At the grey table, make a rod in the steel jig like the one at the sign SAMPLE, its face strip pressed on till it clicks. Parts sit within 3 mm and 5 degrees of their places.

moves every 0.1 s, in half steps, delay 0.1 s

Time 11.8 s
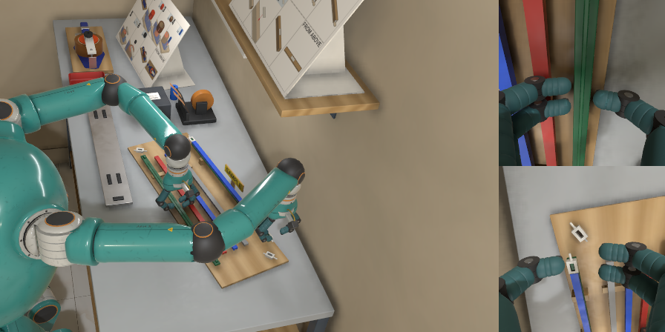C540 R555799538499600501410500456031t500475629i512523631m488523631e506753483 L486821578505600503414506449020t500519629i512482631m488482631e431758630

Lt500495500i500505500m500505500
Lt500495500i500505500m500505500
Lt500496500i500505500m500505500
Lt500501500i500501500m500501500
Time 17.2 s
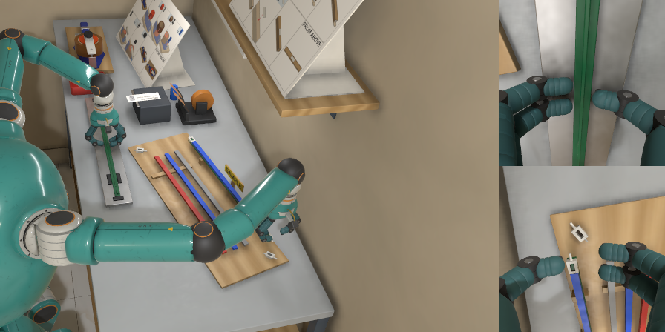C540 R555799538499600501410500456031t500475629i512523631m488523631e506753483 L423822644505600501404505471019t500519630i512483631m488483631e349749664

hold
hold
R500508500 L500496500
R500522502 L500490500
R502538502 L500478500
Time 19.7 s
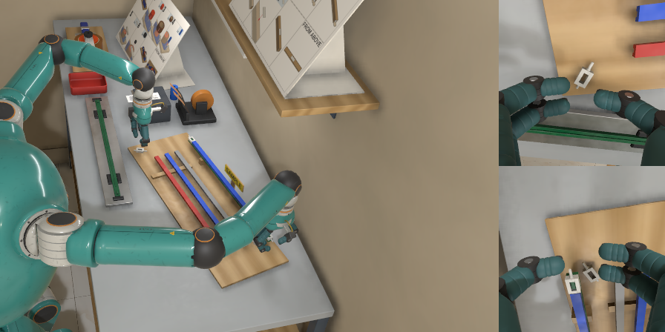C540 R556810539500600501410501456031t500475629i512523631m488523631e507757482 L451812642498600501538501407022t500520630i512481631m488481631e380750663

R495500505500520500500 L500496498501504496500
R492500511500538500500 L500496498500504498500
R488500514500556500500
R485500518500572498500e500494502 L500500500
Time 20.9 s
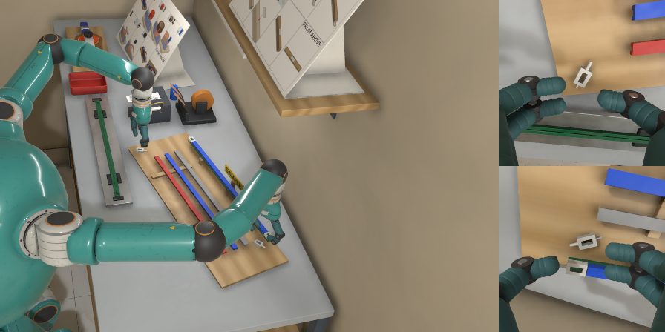C540 R548810549502600501432501573042t500470629i512529631m488529631e507756486 L451811641500600501536501407029t500524630i512477631m488477631e379750663

R500500500500504500500
hold
hold
R496502499500504500500t500502500i500499500m500499500 L500504500
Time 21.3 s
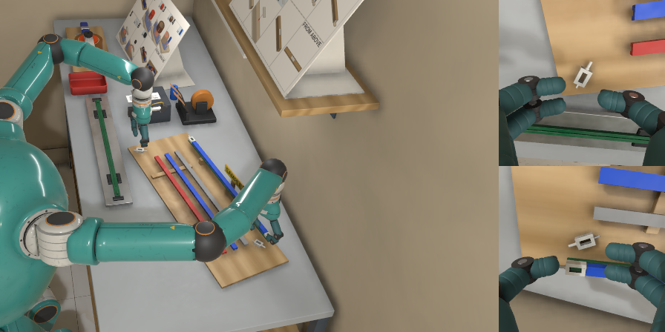C540 R548810549502600501434501575042t500470629i512529631m488529631e507756486 L451811641500600501536501407029t500524630i512477631m488477631e379750663

R494506499502510502500t500505499i500497499m500497499 L500508500498502500500
R494514499502512502500t500502500i500499500m500499500 L500518500
R494522499500510500500t500503499i500498499m500498499 L500524500
R496532499500506500500t500505499i500496499m500496499 L500532498
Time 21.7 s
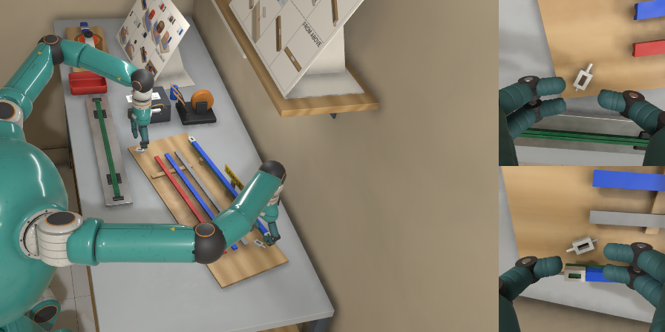C540 R547812549501600501439500579037t500473629i512528630m488528630e507756485 L451814641500600500535500406029t500524630i512477631m488477631e379751664

R498538500t500506498 L500536500
R500538500t500497501i500501501m500501501 L498536500
R500532500t500496502i500501501m500501501 L500528500
R500522500 L500520500
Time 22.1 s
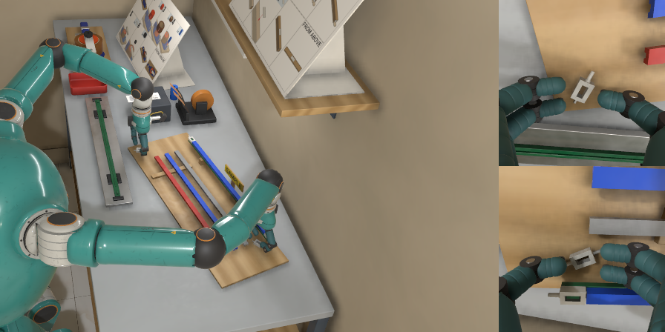C540 R546820549501600501440499580033t500476628i512525630m488525630e507760485 L451821641500600500535500406029t500524630i512477631m488477631e380754664

R500514500 L500512500
hold
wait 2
R500500500t500506500i500495500m500495500 Lt500493500i500506500m500506500
hold
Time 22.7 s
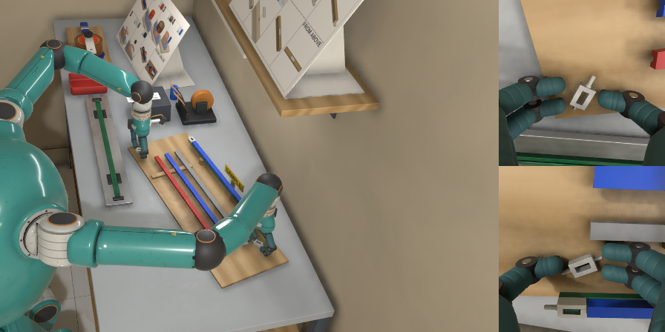C540 R546822549501600501440499580036t500473630i512526630m488526630e507761485 L451823641500600500535500406029t500524630i512477631m488477631e380755664

Ri500495500m500495500
Ri500495500m500495500 Li500506500m500506500
Rt500497500i500495500m500500501 Lt500498500i500506500m500506500
Ri500495500m500501500 Lt500498500i500506500m500506500
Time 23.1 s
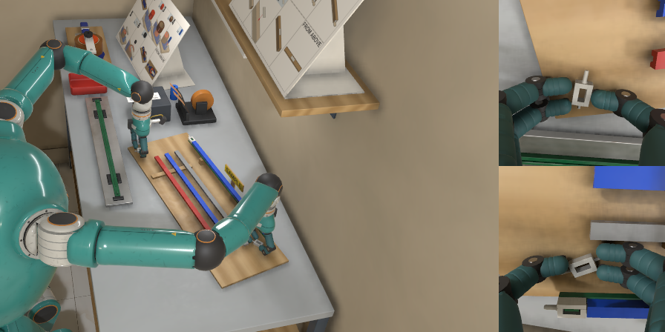C540 R546822549501600501440499580024t500479630i512519630m488521631e507761485 L451823641500600500535500406015t500517630i512485631m488485631e380755664

Ri500495500 Lt500501499i500501499m500501499
Ri500495500 Lt500499498i500501498m500502498
Ri500495500 L500502500t500498498i500502498
Ri500495500
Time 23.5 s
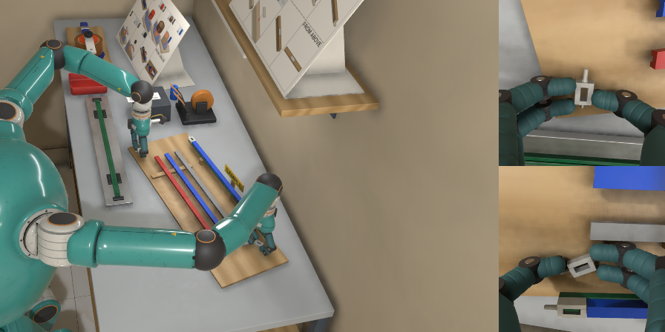C540 R546822549501600501440499580025t500476630i512514630m488522631e507761485 L451823641500600500535500406014t500518629i512487631m488487631e380755664

Ri500495500 Lt500497498m500502499
Ri500495500 Lt500497499
Ri500495500 Lm500503499
Rt500503500i500498500
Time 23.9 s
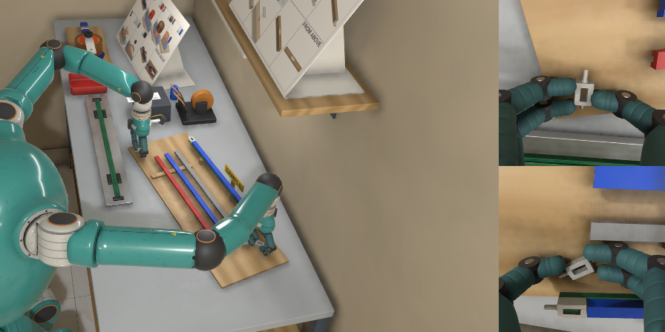C540 R546822549501600501440499580023t500476630i512509631m488522631e507761485 L451823641500600500535500406013t500517629i512487630m488487630e380755664

Rt500505499i500499499m500498499
Rt500506498i500499499m500496499
Rt500505498m500496499
Ri500498499m500497499
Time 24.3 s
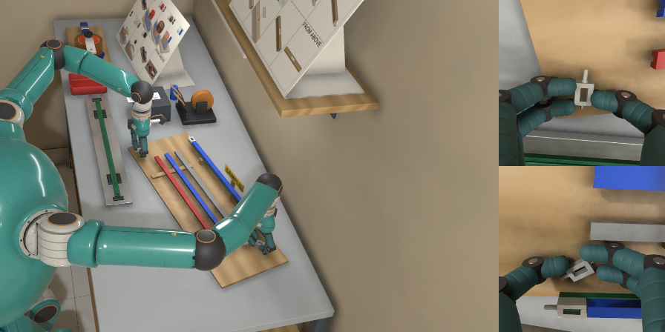C540 R546822549501600501440499580016t500480629i512506630m488520630e507761485 L451823641500600500535500406013t500517629i512487630m488487630e380755664

Rt500504501i500498501m500496501
Rt500504502m500496501
Rt500504501m500496501
Rt500505500m500495500
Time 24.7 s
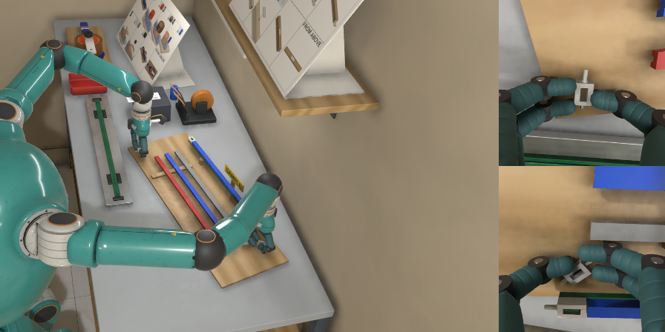C540 R546822549501600501440499580009t500485629i512504630m488516631e507761485 L451823641500600500535500406013t500517629i512487630m488487630e380755664

Rt500505500m500495500
Rt500505500m500495500
Rt500499500m500499500
Rt500501498i500498499m500498498
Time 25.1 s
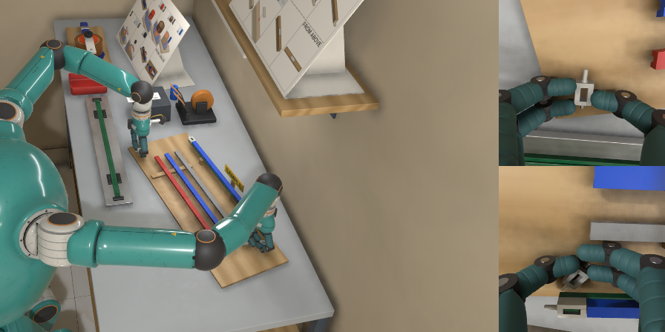C540 R546822549501600501440499580002t500489630i512504631m488512631e507761485 L451823641500600500535500406013t500517629i512487630m488487630e380755664

Rt500502497i500497498m500497497
Rm500498498
Rt500502499i500499499m500498499
hold
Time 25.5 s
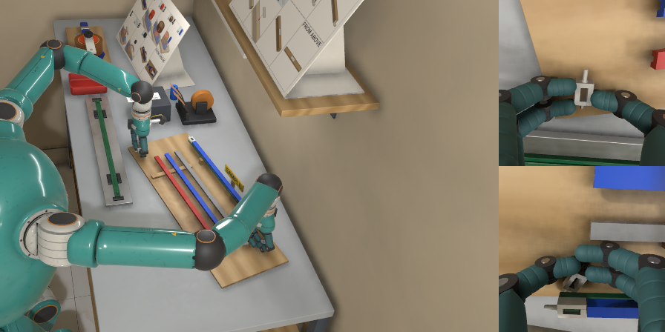C540 R546822549501600501440499580000t500490628i512502629m488510629e507761485 L451823641500600500535500406013t500517629i512487630m488487630e380755664

hold
Rt500499501i500502501m500502501
Rt500492502i500511502m500508502
Rt500485502i500516501m500514501
Rt500484501i500520500m500514501
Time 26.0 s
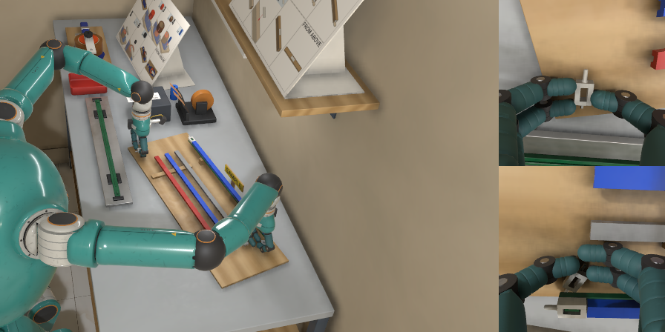C540 R546822549501600501440499580007t500487629i512507630m488514630e507761485 L451823641500600500535500406013t500517629i512487630m488487630e380755664

Ri500516500
Ri500510500
hold
hold
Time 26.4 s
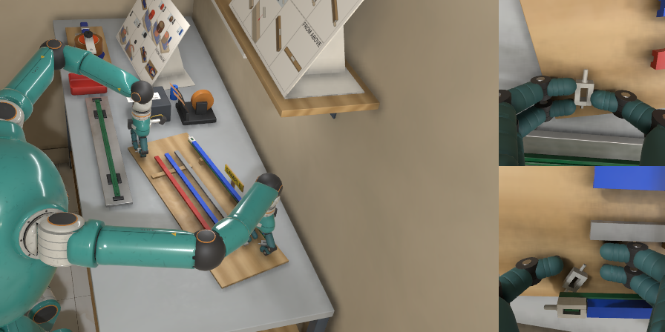C540 R546822549501600501440499580034t500473629i512525631m488525631e507761485 L451823641500600500535500406013t500517629i512487630m488487630e380755664

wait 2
R500496500
R500492500
R500480500
R500466500
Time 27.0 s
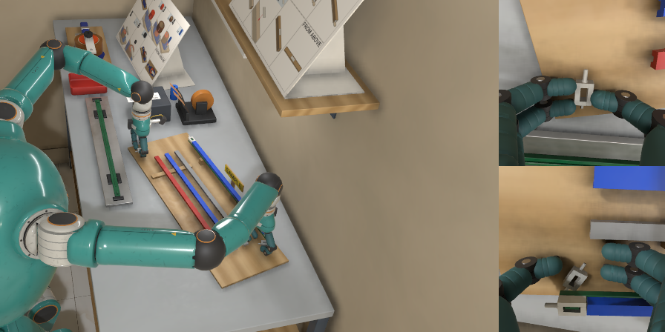C540 R546822549501600501440499580036t500473629i512526630m488525631e507761485 L451823641500600500535500406013t500517629i512487630m488487630e380755664

R500458500
R500456500
R500462500
R500476500
